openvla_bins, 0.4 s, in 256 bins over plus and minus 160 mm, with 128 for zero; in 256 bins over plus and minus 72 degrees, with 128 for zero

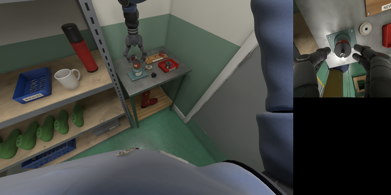R -79 -280 721, 0 57 82, 99 -12 8, 67, tips 0 -46 177, 15 44 178, -15 44 178. Base. Camera 1396, 0 -58 -82

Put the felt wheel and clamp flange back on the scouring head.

160 99 136 128 139 144 121 128 128 128 128 128 128 128 128 128 128 128 128
